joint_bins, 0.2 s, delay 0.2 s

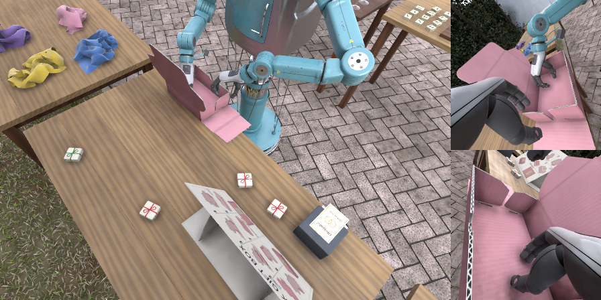R joints 18 12 -37 94 24 -61 -10, 429 -41 797, 0 0 -100, 70 71 0, 34, tips 15 20 124, 21 68 124, 4 70 124. L joints 47 62 -69 123 57 -38 5, 394 160 926, 8 -11 -99, -57 81 -13, 47, tips 15 -16 124, 21 -78 126, 4 -77 125. Torso joints 367. Base. Camera 920 717 1669, -39 -39 -83, -75 65 4

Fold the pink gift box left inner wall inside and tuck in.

128 128 128 129 128 128 128 96 127 118 131 128 136 130 128 132 129 100 116 163 128 129 111 114 124 128 128 128 128 128 128 128 128 128 128 128 128 128
